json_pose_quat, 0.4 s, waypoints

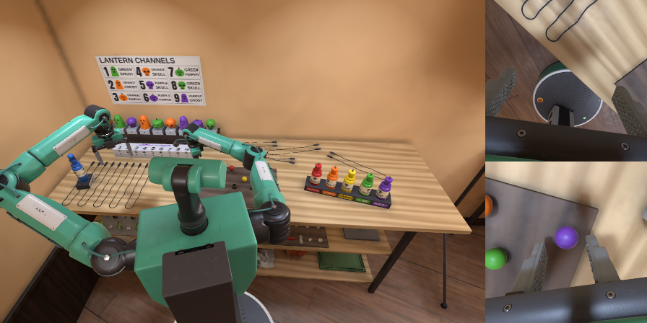R 724 -23 63, 0 0 -100, 99 14 -1, 44. L 558 310 302, 0 -1 -100, 29 -96 0, 110. Base. Camera -415 -48 1010, 74 -15 -65, -22 -97 -2
{"right": {"position": [0.724, -0.023, 0.063], "rotation": [0.001, -0.655, -0.755, 0.003], "gripper": 0.044}, "left": {"position": [0.558, 0.310, 0.302], "rotation": [0.003, 0.989, 0.149, -0.001], "gripper": 0.110}, "base": [0.000, 0.000, 0.000]}

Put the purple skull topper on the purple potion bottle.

{"right": {"position": [0.725, -0.024, 0.027]}, "left": {"rotation": [0.002, 0.989, 0.149, -0.001]}}
